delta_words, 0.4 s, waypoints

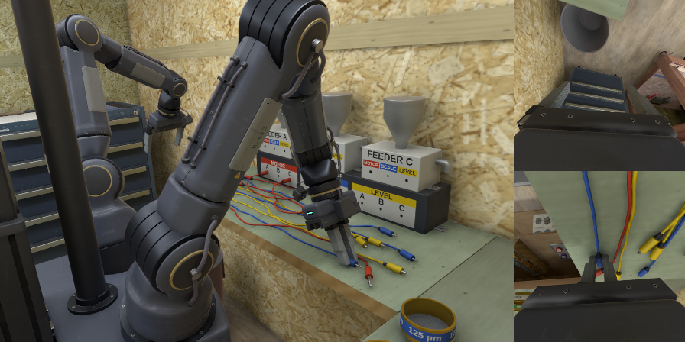R 158 384 644, 26 90 -34, 79 0 62, 13. L -329 270 1216, -32 90 29, -67 0 -75, 110. Base. Camera 1180, -1 30 96, 100 5 0

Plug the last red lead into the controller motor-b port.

R left 1 up 4 tipaway 0 close 13 L right 3 down 1 near 3 B500500500
